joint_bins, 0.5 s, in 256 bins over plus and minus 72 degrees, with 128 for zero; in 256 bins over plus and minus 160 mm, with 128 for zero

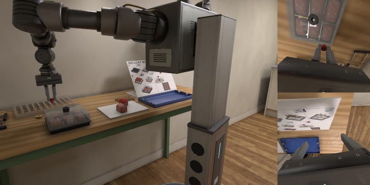R joints -29 128 23 115 -65 24 137, 428 -467 1162, 0 0 -100, 0 -100 0, 110. L joints 103 61 -118 96 -73 4 111, 484 494 1004, 1 0 -100, 21 98 1, 17. Torso joints 834. Base. Camera -404 757 1237, 69 -68 -25, -71 -71 -2

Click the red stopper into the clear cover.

128 128 128 128 128 128 128 255 130 140 128 160 126 118 148 1 128 128 128 128
